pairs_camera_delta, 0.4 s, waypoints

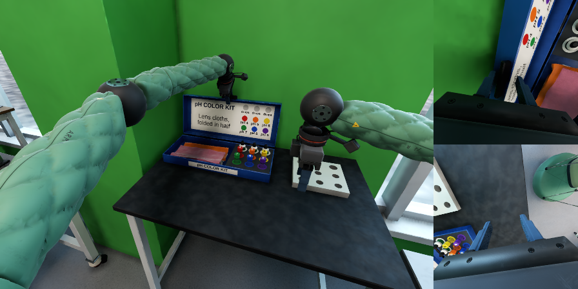R 237 96 565, 0 86 50, -32 48 -82, 60. L 64 -236 1033, 17 48 86, -27 86 -43, 44. Base. Camera 1387, 0 -87 -50

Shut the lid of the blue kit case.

R: position x=+0 y=+0 z=+0 | L: position x=-1 y=+3 z=-1 rotation rx=-0.3 ry=+0.0 rz=+0.0 | base forward=+0 left=+0 turn_left=+0.0
